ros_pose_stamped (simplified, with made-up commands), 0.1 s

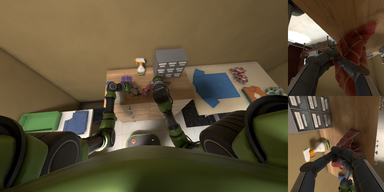R 519 -123 409, 60 -2 -80, -80 2 -60, 0, tips 0 -7 144, 12 -2 144, -12 1 146. L 501 12 265, -26 -73 -63, 89 -43 13, 0, tips 0 5 145, 12 -3 147, -12 -4 147. Base. Camera 96 -5 1015, 45 -4 -89, -8 -100 0
right_pose: {position: {x: 0.5191, y: -0.1232, z: 0.4094}, orientation: {x: -0.661, y: 0.680, z: -0.228, w: 0.219}}
right_gripper: {position: 0.0000}
right_thumb: {thumb_x: 0.0000, thumb_y: -0.0067, thumb_z: 0.1437}
right_index: {index_x: 0.0115, index_y: -0.0022, index_z: 0.1437}
right_middle: {middle_x: -0.0115, middle_y: 0.0013, middle_z: 0.1463}
left_pose: {position: {x: 0.5005, y: 0.0121, z: 0.2646}, orientation: {x: 0.778, y: 0.457, z: -0.329, w: 0.279}}
left_gripper: {position: 0.0000}
left_thumb: {thumb_x: 0.0000, thumb_y: 0.0050, thumb_z: 0.1454}
left_index: {index_x: 0.0115, index_y: -0.0033, index_z: 0.1472}
left_middle: {middle_x: -0.0115, middle_y: -0.0043, middle_z: 0.1466}
base: {forward: 0.0000, left: 0.0000, turn_left: 0.000}

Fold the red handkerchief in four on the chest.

right_pose: {position: {x: 0.5269, y: -0.1248, z: 0.4128}, orientation: {x: -0.653, y: 0.684, z: -0.236, w: 0.222}}
right_thumb: {thumb_x: 0.0000, thumb_y: 0.0109, thumb_z: 0.1340}
right_index: {index_x: 0.0115, index_y: -0.0120, index_z: 0.1381}
right_middle: {middle_x: -0.0115, middle_y: -0.0156, middle_z: 0.1378}
left_pose: {position: {x: 0.5098, y: 0.0364, z: 0.2972}, orientation: {x: 0.806, y: 0.465, z: -0.243, w: 0.274}}
left_thumb: {thumb_x: 0.0000, thumb_y: -0.0170, thumb_z: 0.1328}
left_index: {index_x: 0.0115, index_y: 0.0148, index_z: 0.1378}
left_middle: {middle_x: -0.0115, middle_y: 0.0125, middle_z: 0.1377}
base: {forward: 0.0001, left: 0.0000, turn_left: 0.000}
